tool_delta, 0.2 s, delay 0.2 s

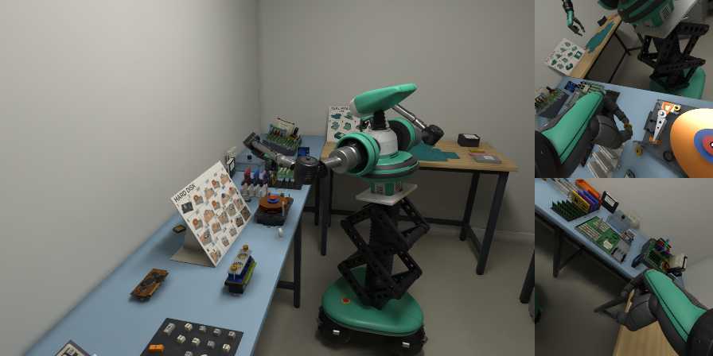R 605 535 2090, 0 100 0, -97 0 25, 15, tips 15 26 124, 16 68 125, 6 44 75, -10 40 66, -21 39 60. L 10 607 1552, 0 100 0, -80 -1 -61, 2, tips 15 -33 124, 16 -56 126, 6 -44 66, -10 -41 59, -21 -40 53. Base. Camera 762, -1 37 93, 100 2 0

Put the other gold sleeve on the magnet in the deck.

R500500500500500500499t500500500i500500500m500500500r500500500l500500500 L557464525501500573498t501493499i501507498m500500500r500500501l501500501 B500500500
